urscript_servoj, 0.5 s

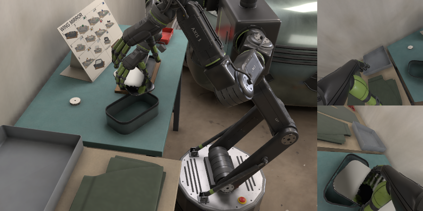R joints 92 21 -100 106 -124 61 -111, 472 42 957, -1 3 -100, 88 48 0, 96, tips 15 -13 122, 21 113 120, 4 110 123, -12 113 118, -28 105 102. L joints 103 62 -50 92 79 -108 24, 459 383 1272, 0 0 -100, -100 0 0, 96, tips 15 12 123, 21 -106 124, 4 -106 125, -13 -107 122, -28 -104 102. Torso joints 432. Base. Camera 467 1227 1791, -7 -77 -63, -100 8 1
servoj([1.6132, 0.3669, -1.7440, 1.8569, -2.1724, 1.0702, -1.9418]) # right
rq_move(0) # right
set_thumb([0.015, -0.013, 0.122]) # right
set_index([0.021, 0.113, 0.120]) # right
set_middle([0.004, 0.110, 0.123]) # right
set_ring([-0.012, 0.113, 0.118]) # right
set_little([-0.028, 0.105, 0.102]) # right
servoj([1.8039, 1.0829, -0.8804, 1.6002, 1.3806, -1.8917, 0.4203]) # left
rq_move(0) # left
set_thumb([0.015, 0.012, 0.123]) # left
set_index([0.021, -0.106, 0.124]) # left
set_middle([0.004, -0.106, 0.125]) # left
set_ring([-0.013, -0.107, 0.122]) # left
set_little([-0.028, -0.104, 0.102]) # left
set_torso([0.432])
set_base([0.000, 0.000, 0.0000])

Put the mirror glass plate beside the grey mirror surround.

servoj([1.5335, 0.1796, -1.7588, 1.5999, -2.1105, 0.8864, -2.1888]) # right
rq_move(3) # right
set_thumb([0.014, 0.027, 0.124]) # right
set_index([0.020, 0.081, 0.127]) # right
set_middle([0.005, 0.093, 0.125]) # right
set_ring([-0.012, 0.107, 0.119]) # right
servoj([1.8051, 1.0809, -0.8804, 1.6025, 1.3810, -1.8935, 0.4241]) # left
set_base([0.000, 0.000, 0.0004])
